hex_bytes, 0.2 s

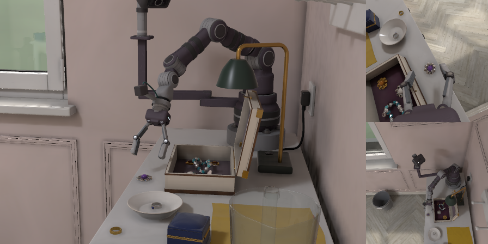R -76 341 1073, -22 80 -56, -93 0 37, 58. Camera 405, 0 24 97, 100 -1 0

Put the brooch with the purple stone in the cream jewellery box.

7F68078148008008005D6
